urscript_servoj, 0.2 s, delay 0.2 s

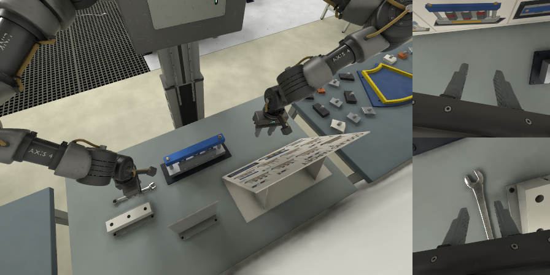R joints 71 45 -124 105 -46 -24 -127, 380 -332 41, 0 0 -100, 100 2 0, 42. L joints 82 25 -126 117 -57 -24 -16, 371 200 111, 0 0 -100, -24 -97 0, 42. Torso joints 923. Base. Camera 675 -163 741, -50 19 -85, 37 93 -1
servoj([1.2471, 0.7775, -2.1667, 1.8287, -0.8014, -0.4173, -2.2096]) # right
rq_move(158) # right
servoj([1.4236, 0.4317, -2.1950, 2.0466, -0.9984, -0.4196, -0.2823]) # left
rq_move(157) # left
set_torso([0.923])
set_base([0.000, 0.000, 0.0000])

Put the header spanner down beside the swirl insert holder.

servoj([1.3950, 0.8396, -2.1351, 2.0137, -0.9667, -0.3901, -2.0777]) # right
servoj([1.4239, 0.4312, -2.1947, 2.0456, -0.9986, -0.4182, -0.2825]) # left
